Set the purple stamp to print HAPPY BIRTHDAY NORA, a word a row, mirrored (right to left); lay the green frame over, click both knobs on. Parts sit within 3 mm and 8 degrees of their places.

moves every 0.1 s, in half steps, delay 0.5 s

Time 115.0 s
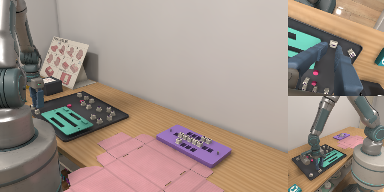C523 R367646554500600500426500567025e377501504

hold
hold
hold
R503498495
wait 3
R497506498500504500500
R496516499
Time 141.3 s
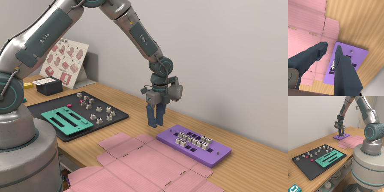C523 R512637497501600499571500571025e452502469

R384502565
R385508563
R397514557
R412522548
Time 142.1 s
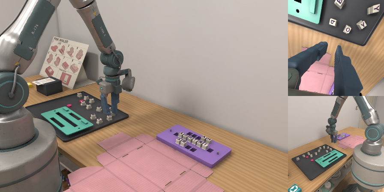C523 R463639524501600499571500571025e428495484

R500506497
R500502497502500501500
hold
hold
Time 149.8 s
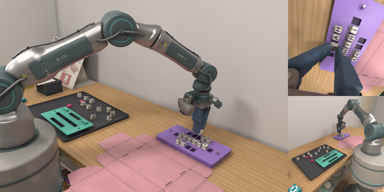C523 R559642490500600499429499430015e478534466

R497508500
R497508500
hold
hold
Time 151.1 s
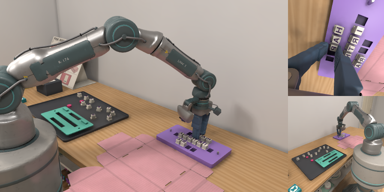C523 R559650490499600498429498430022e480538466

R494490498
R496478499
R493468503500498500504
R478458514500494500500
R457452531500490500500
R429456555500486500500
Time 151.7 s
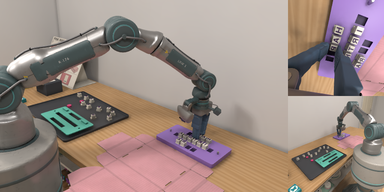C523 R559649490499600498429498430022e480537466

R405472573500480500500
R396484578500474500500
R396490578500472500500
R396494578500470500500
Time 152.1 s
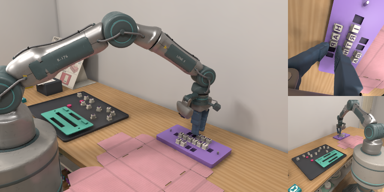C523 R556642492500600499431499428025e476529467

R395496580502468501500
R395498580502466501500
R395498580500464503500
R396498578500462503500
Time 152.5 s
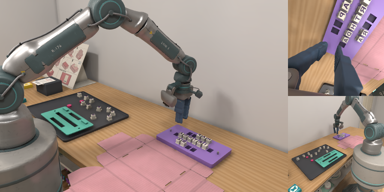C523 R537637507500600499444499417026e464517475

R398498580502462501500
R396496578502462501500
R396498578502460501500
R399498578502460501500
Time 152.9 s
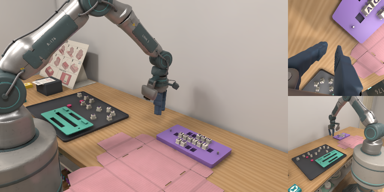C523 R514637524501600499465499406026e452511484

R397498577502460501500
R396496578502462501500
R398496580500462503500
R399498578500462503500
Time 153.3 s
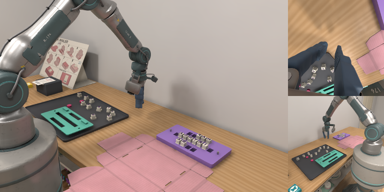C523 R492637542501600499494499400026e441508493

R399498578502462501500
R399496578502464501500
R397498577502464501500
R399498578503466502500
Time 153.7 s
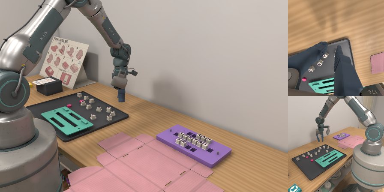C523 R469637559501600499523499403026e429508502

R399498578502470504500
R399502578500472503500
R400506576502474501500
R407512569502478501500
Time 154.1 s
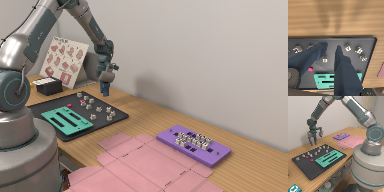C523 R447637577501600499549498413026e418511511

R423520558502482501500
R445528540502488501500
R469528523502494501500
R487520508
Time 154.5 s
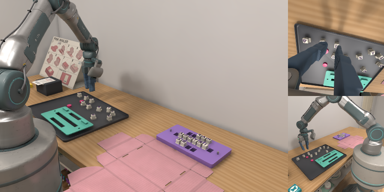C523 R425638594500600499568499427026e406518520

R497512500
R500504497502500501500
R502500497
hold
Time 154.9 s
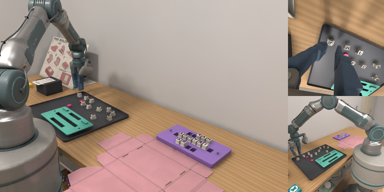C523 R410643605501600499576499435026e400527527

hold
hold
hold
hold
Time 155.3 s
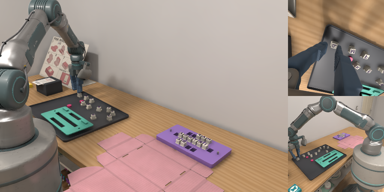C523 R409646606500600499577500436026e400528527

R501496496
R502496494
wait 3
R499500494
R500504493
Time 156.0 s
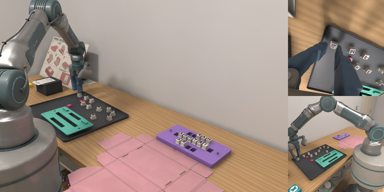C523 R409646606500600500577500436026e400528527

R499508494
R500512497
R500514497
R500512497
R500508497
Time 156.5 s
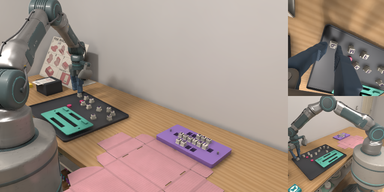C523 R409647605500600500577500436026e400528527

R500506497
hold
R500500497
R500498497500502500474
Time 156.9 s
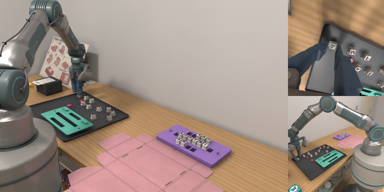C523 R409650605500600500577500436026e401530528

hold
hold
hold
hold
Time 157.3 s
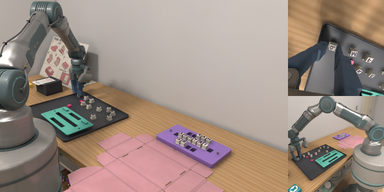C523 R409651605500600500577500436026e401530528

hold
hold
hold
R500480497
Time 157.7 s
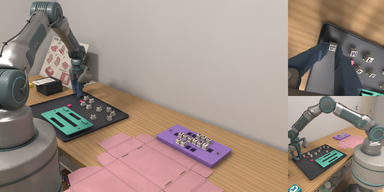C523 R409652605500600499576500435016e401531528

R501462496
R509440491500502500500
R523430482500506500500
R553434456500514500500
R580450434500520500500
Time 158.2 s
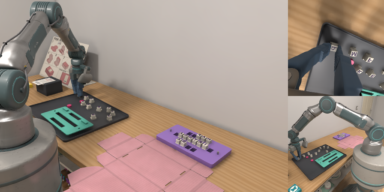C523 R409651605500600499576500435016e401530528

R597468424500524500500
R600482421498528499500
R600490421498530499500
R601494419498532499500
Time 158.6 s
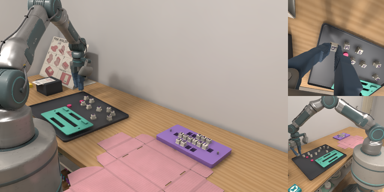C523 R415638601500600500572500431016e403520522

R601498419498534499500
R601498419500536497500
R601498419500536497500
R602496420498538499500
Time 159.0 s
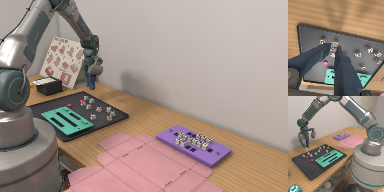C523 R437633584499600500557501418016e414511512

R602496420498540499500
R601496419498540499500
R601498419498540499500
R600498421498540499500
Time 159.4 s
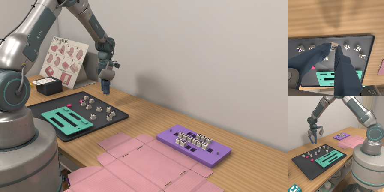C523 R459633567500600500534500406016e425506503

R601498422500540497500
R602496420500538497500
R601496419498538499500
R600498421498538499500
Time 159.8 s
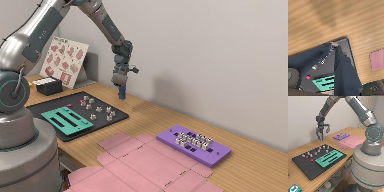C523 R481633550499600500504500400016e436506495

R601500422498536499500
R601498422500534497500
R600498421500534497500
R601498422500532497500
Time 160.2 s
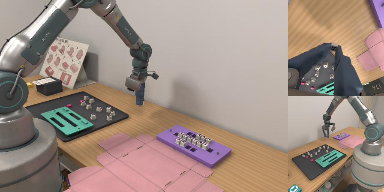C523 R503633534500600500475500403016e447507486

R601502422498528499500
R597506424498526499500
R588514430498522499500
R576520441500518497500
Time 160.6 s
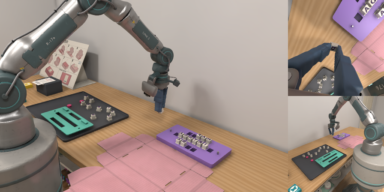C523 R526633517500600500450500413016e458512478

R553526459500512497500
R529528476500508497500
R510522492
R501512498
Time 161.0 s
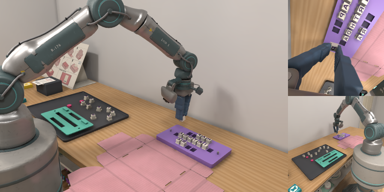C523 R547635500499600499434499425016e470523470

R497504500500500500500
hold
R497498500
hold
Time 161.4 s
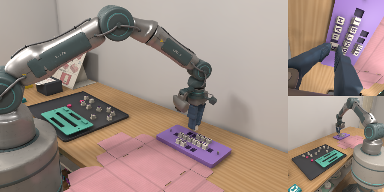C523 R555641494500600499429500429016e476530468

hold
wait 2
R495498504
hold
hold
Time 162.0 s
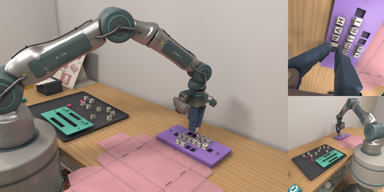C523 R555642494500600499429499429016e476531468

hold
R497508500
R497518500
R497520500
R497516500
R496512499
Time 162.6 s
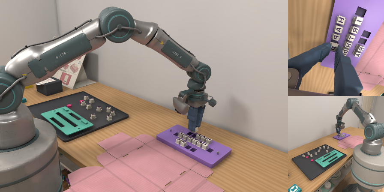C523 R555642494500600499429499429016e476531468

R496510499
R497508500
R497508500
R497504500
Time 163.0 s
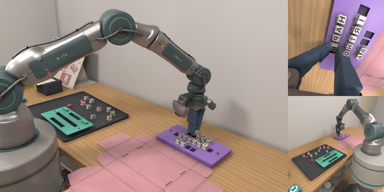C523 R555647495500600499429499429016e477533468

hold
hold
R497500500500500500510
R497500500500500500506
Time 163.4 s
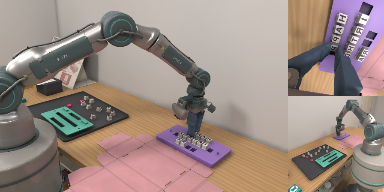C523 R555649494500600499429499429016e478534469

hold
hold
hold
hold
hold
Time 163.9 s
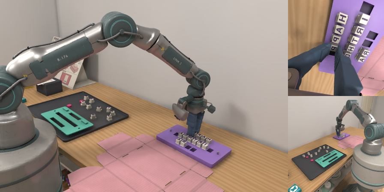C523 R555650494500600499429499429026e478535469

hold
R497494498
R497490498
R496478499
R493468503500500500503
R476456513500498500500
R454452527500496500500
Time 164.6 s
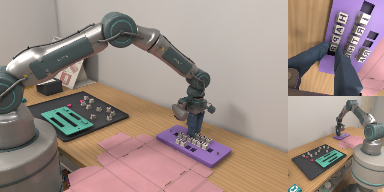C523 R555650494500600499429499429022e478534469

R425456548500492500500
R402470563500488500500
R390482569500486500500
R388490568500484500500
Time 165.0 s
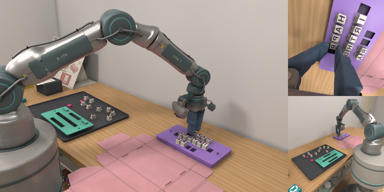C523 R554645495500600499429499429023e475530469

R388496568499482502500
R387498570500482503500
R387498570500482503500
R388496568502480501500
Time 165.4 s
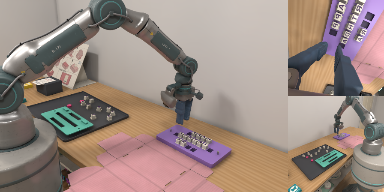C523 R537638506501600499434500425025e464516474

R388498568502480501500
R390498569500482503500
R390498569500482503500
R390498569502482501500
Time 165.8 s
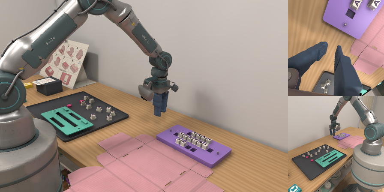C523 R513637521501600499445500417025e452508482

R388502568502484501500
R392506566502484501500
R403514561500488503500
R417520552500490503500
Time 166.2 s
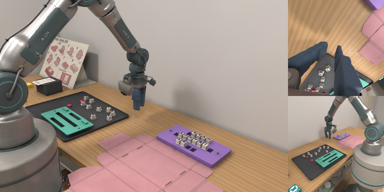C523 R489637536501600499457500410025e439504490

R443526536502494501500
R466530520502496501500
R487522508
R497514500
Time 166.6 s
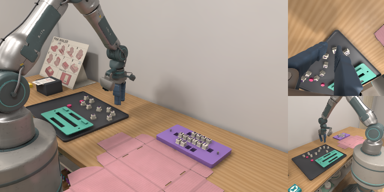C523 R466638550501600500469500405025e428504498

hold
R500500497
hold
hold
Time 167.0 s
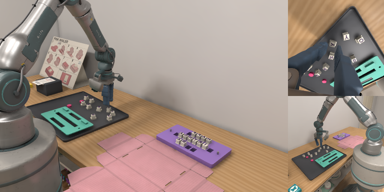C523 R455645558500600499473499404025e425507504

hold
hold
hold
R503498495
hold
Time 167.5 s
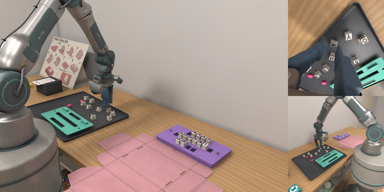C523 R455646558500600500473500404025e426508504

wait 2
R501508496
R501516496
R501518496
R500516497
R500510497
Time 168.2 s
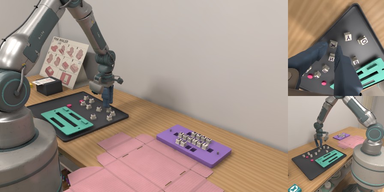C523 R455646558500600500473500404025e426508504

R498506499
hold
R500500497
R500498497500500500475
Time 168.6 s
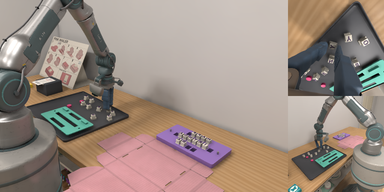C523 R455650557500600500473500404025e427510506

hold
hold
hold
hold
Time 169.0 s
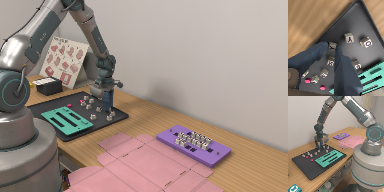C523 R455651557500600500473500404025e427511506

hold
R500482497
R502464497
R509440491500502500500
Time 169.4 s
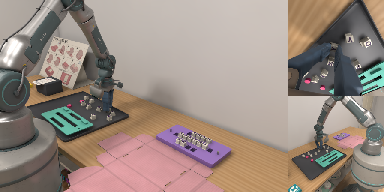C523 R455652557500600500473500404016e427511506

R524428483500504500500
R555434463500508500500
R585452445500512500500
R604470436500514500500
R607484431498516499500
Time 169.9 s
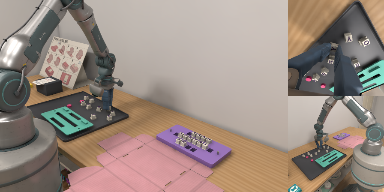C523 R456647557500600500473500404016e426507503

R607492431498516499500
R607496431500518497500
R607498431500520497500
R607498431500520497500
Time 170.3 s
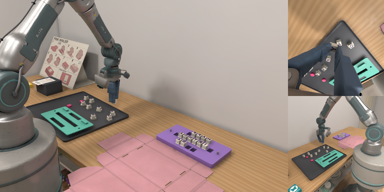C523 R469635548499600500466500406016e432502493

R607498431498518499500
R607498431498518499500
R608498434500518497500
R608500434500518497500
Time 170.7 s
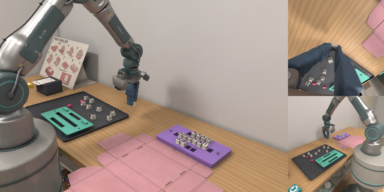C523 R493633534499600500454500411016e443504485

R606504433498516499500
R605508434498516499500
R596514440500514497500
R583520448500510497500
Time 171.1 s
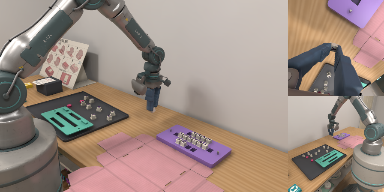C523 R517633519499600500442499419016e455510478

R557526464500506497500
R531528480
R509522494500502497500
R500512500
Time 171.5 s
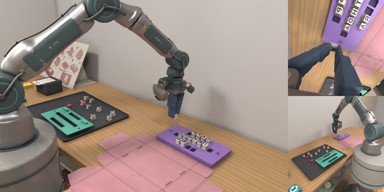C523 R540635505499600499432499426016e468520472

R497504500
R497500500
hold
hold
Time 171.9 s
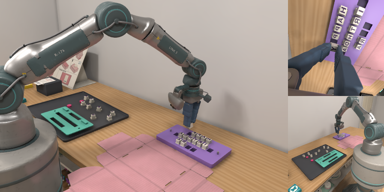C523 R551641498500600499429499429016e474528470

hold
hold
hold
R495496504
